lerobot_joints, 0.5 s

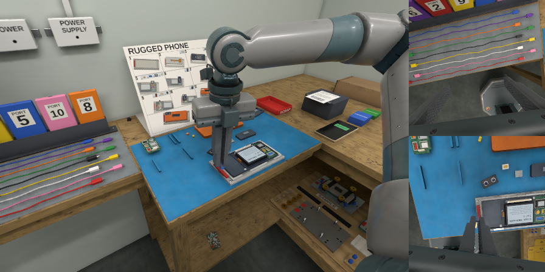R joints 128 53 -110 127 115 -86 -100, 449 -255 53, 0 1 -100, -19 -98 -1, 8. L joints 145 35 -123 92 132 -94 44, 554 249 226, 0 0 -100, 0 -100 0, 128. Torso joints 462. Base. Head -28 34. Camera 132 -41 384, 73 -39 -56, -47 -88 0
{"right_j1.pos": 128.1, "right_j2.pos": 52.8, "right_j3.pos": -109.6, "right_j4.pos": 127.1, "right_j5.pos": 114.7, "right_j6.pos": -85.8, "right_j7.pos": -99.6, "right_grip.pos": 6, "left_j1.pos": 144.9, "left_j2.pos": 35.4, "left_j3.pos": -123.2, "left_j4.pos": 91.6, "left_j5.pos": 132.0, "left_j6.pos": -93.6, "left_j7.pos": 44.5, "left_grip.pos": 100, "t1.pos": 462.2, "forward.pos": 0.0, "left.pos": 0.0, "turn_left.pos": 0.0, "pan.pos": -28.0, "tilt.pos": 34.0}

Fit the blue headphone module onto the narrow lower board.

{"right_j1.pos": 134.0, "right_j2.pos": 63.9, "right_j3.pos": -115.6, "right_j4.pos": 125.3, "right_j5.pos": 112.9, "right_j6.pos": -91.6, "right_j7.pos": -74.2, "right_grip.pos": 5, "left_j1.pos": 144.9, "left_j2.pos": 35.4, "left_j3.pos": -123.2, "left_j4.pos": 91.6, "left_j5.pos": 132.0, "left_j6.pos": -93.7, "left_j7.pos": 44.4, "left_grip.pos": 100, "t1.pos": 461.9, "forward.pos": 0.0, "left.pos": 0.0, "turn_left.pos": 0.0, "pan.pos": -28.0, "tilt.pos": 34.0}
